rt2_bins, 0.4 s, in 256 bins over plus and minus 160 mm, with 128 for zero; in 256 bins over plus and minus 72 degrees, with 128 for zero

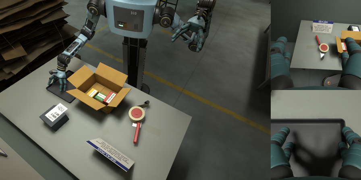R 471 -465 31, 65 -17 -74, -26 -97 0, 105, tips 19 -61 131, 19 61 131, -19 60 131, -19 -60 131. L 352 359 508, 81 -26 -53, -27 -96 6, 112, tips 19 66 131, 19 -66 131, -19 -66 131, -19 66 131. Base. Camera 1009 253 914, -60 -12 -79, -25 97 4

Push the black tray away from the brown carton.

0 111 93 128 128 128 128 15 128 128 128 128 128 128 128 128 128 128 128 128 128 128 128 128 128 128 0 128 128 128 128 128 128 128 128 128 128 128 128 128 128 128
